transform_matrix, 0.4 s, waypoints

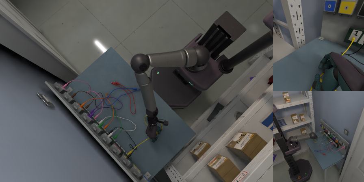R 517 197 32, -18 48 -86, 94 34 0, 8, tips 18 30 106, 18 64 108, 6 43 74, -10 40 66, -22 39 60. Base. Camera 570 37 1497, -10 -11 -99, -74 68 0
matrix: -0.291 0.940 -0.177 0.517 0.806 0.341 0.484 0.197 0.515 -0.001 -0.857 0.032; gripper: 0.008; thumb: 0.018 0.030 0.106; index: 0.018 0.064 0.108; middle: 0.006 0.043 0.074; ring: -0.010 0.040 0.066; little: -0.022 0.039 0.060
base: 0.000 0.000 0.000

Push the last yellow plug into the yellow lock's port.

matrix: -0.178 0.978 -0.110 0.518 0.839 0.209 0.502 0.145 0.514 -0.002 -0.858 0.032; index: 0.018 0.063 0.108; middle: 0.006 0.044 0.074; little: -0.021 0.039 0.060
